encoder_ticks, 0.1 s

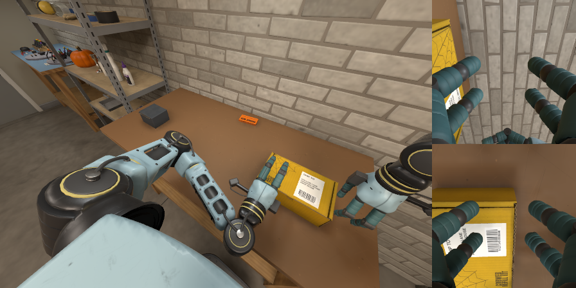R joints 98 45 -93 108 96 -91 -117, 448 -151 1017, 0 0 -100, -100 -1 0, 46, tips 19 -31 131, 19 31 131, -19 30 131, -19 -31 131. L joints 60 29 -106 134 -42 -110 -89, 425 51 1047, 100 0 3, -3 0 100, 44, tips 18 30 131, 19 -30 132, -19 -30 131, -19 31 131. Torso joints 715. Base. Head 37 46. Camera 118 47 1416, 55 41 -72, 60 -80 0
3165,2558,989,3280,3140,1018,715,46,19,-31,131,19,31,131,-19,30,131,-19,-31,131,2725,2377,840,3574,1568,798,1036,44,18,30,131,19,-30,132,-19,-30,131,-19,31,131,715,0,0,2048,2466,2573

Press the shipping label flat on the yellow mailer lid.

3182,2679,990,3338,3150,995,653,45,19,-31,131,19,31,131,-19,31,130,-19,-31,131,2724,2376,839,3572,1568,798,1037,44,19,30,131,19,-30,131,-19,-30,131,-19,31,131,715,0,0,2048,2465,2573
